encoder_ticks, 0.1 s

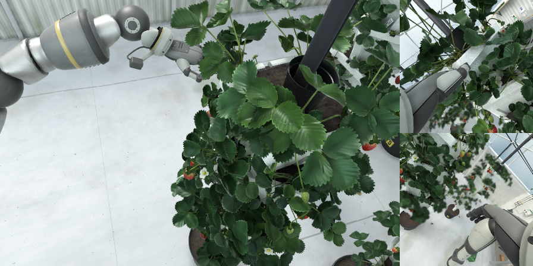R joints 147 40 -96 109 -82 89 -111, 495 -100 128, 0 0 -100, 100 0 0, 81, tips 13 -10 103, 18 89 104, 3 90 105, -11 90 102, -24 88 86. L joints -34 128 51 58 141 -52 -33, 694 402 133, 34 -16 -93, -84 39 -38, 36, tips 46 -76 57, 21 -121 81, 4 -128 86, -15 -122 82, -32 -104 71. Torso joints 258. Camera 504 -72 644, 23 52 -82, 95 -29 9
3719,2507,960,3294,1115,3055,781,81,13,-10,103,18,89,104,3,90,105,-11,90,102,-24,88,86,1662,3500,2624,2705,3654,1459,1673,36,46,-76,57,21,-121,81,4,-128,86,-15,-122,82,-32,-104,71,258

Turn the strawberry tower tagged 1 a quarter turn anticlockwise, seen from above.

3720,2510,961,3294,1116,3056,780,81,13,-10,103,18,89,104,3,90,105,-11,90,102,-24,88,86,1710,3481,2593,2789,3606,1498,1747,36,46,-76,58,22,-121,81,3,-129,86,-15,-121,82,-33,-104,71,257
